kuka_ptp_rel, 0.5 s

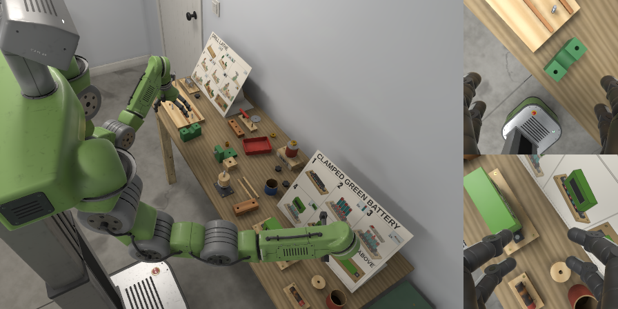R joints 30 22 46 35 70 -127 51, 601 -382 160, 21 35 -91, 86 -51 0, 59, tips 19 -38 146, 18 38 146, -18 38 146, -18 -38 146. L joints 33 -15 67 71 124 143 -133, 451 432 188, 17 11 -98, 72 -70 5, 126, tips 18 74 147, 18 -74 147, -18 -74 147, -18 74 147. Torso joints 814. Base. Camera 93 -650 1113, 36 57 -74, 87 -50 4

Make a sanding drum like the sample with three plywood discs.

R: PTP_REL {A1 -0.06, A2 -0.31, A3 0.33, A4 0.16, A5 0.08, A6 -0.15, A7 0.20}
R: GRIP(59.0)
L: PTP_REL {A1 0.18, A2 0.00, A3 -0.01, A4 0.01, A5 0.11, A6 -0.02, A7 -0.11}
SET_base({forward 10.8, left -62.4, turn_left 0.23})
